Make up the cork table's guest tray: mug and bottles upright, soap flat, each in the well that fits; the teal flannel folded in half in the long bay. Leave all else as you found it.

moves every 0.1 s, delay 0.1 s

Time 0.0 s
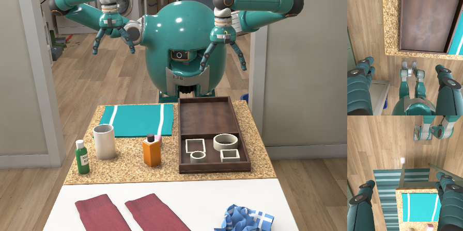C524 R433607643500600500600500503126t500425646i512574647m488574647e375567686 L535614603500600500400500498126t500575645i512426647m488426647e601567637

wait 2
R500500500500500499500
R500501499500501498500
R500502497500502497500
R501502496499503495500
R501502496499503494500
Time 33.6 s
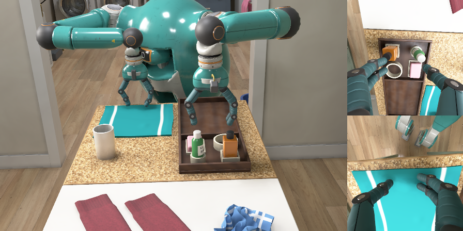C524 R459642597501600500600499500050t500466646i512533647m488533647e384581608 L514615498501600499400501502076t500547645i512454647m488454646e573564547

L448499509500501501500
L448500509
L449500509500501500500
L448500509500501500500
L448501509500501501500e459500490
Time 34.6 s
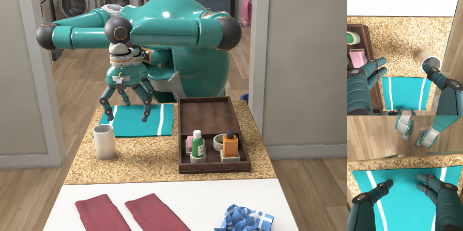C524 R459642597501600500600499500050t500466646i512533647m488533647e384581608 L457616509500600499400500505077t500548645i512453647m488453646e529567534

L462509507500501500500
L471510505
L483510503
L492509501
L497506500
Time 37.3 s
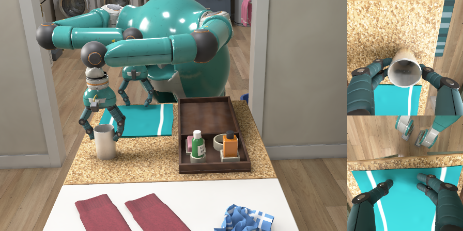C524 R459642597501600500600499500050t500466646i512533647m488533647e384581608 L441631513499600500400499506051t500534645i512466647m488466646e513576535

L522472501
L535476501
L543483502
L548492503
L549496503
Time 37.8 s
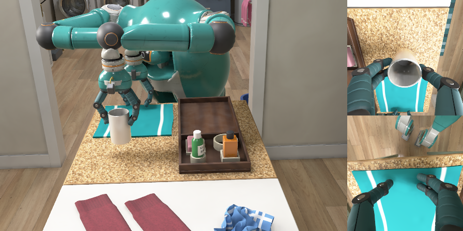C524 R459642597501600500600499500050t500466646i512533647m488533647e384581608 L455619514499600499400499506051t500534645i512466647m488466646e528570534

L550498503e548495506
L550499503e547494510
L549500503e545494513
L549501503
L549500503
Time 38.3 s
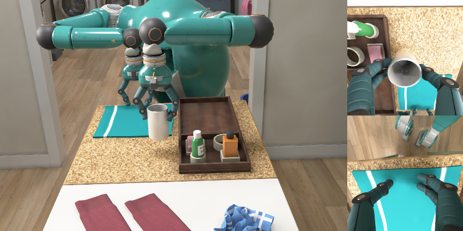C524 R459642597501600500600499500050t500466646i512533647m488533647e384581608 L483618515499600499400499506051t500534645i512466647m488466646e555567538

L549499503
L549500503
L549501503
L547502502
L543503502
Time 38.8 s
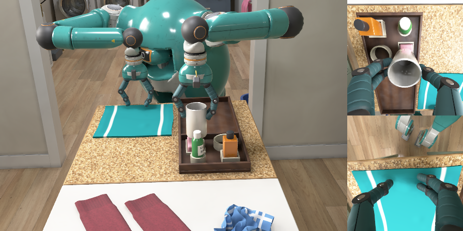C524 R459642597501600500600499500050t500466646i512533647m488533647e384581608 L510619516499600499400499506051t500534645i512466647m488466646e577564550

L535504502
L527504502500501499500
L517504501
L510504500
L504503500
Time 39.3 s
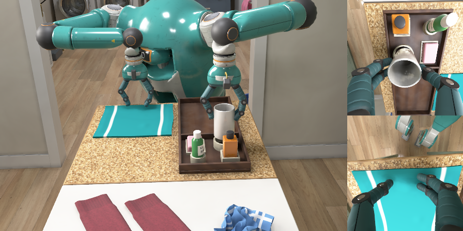C524 R459642597501600500600499500050t500466646i512533647m488533647e384581608 L527621516499600499400499507051t500534645i512466647m488466646e588561561

hold
hold
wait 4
L499500500
L499502499
L499504498
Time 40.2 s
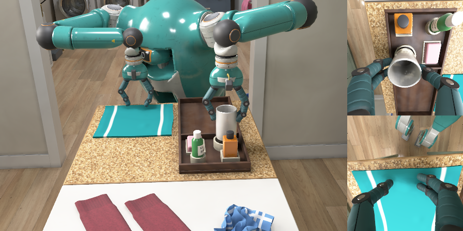C524 R459642597501600500600499500050t500466646i512533647m488533647e384581608 L528622516500600499400500507051t500534645i512466647m488466646e589561561

L499505499
L499505500
L500505500
L500505500
L500505500
